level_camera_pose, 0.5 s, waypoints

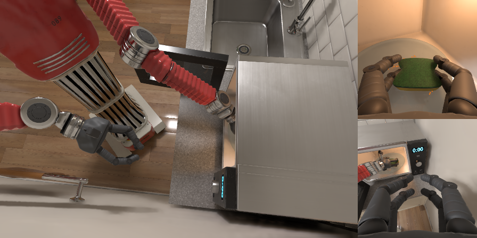R -146 543 95, 80 53 -28, -34 0 -94, 14, tips 18 -15 146, 18 15 146, -18 15 147, -18 -15 146. L 286 782 178, 74 46 -48, -55 0 -84, 66, tips 18 41 147, 18 -41 146, -18 -40 147, -18 42 147. Camera 867, -4 94 33, 100 4 0
R464636274580553472466500406014t500500500i500500500m500500500r500500500 L572696295574546452445500416066t500500500i500500500m500500500r500500500

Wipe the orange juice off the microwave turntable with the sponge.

Rm500501500 L561696294569549447439500421066m500508499r500491499
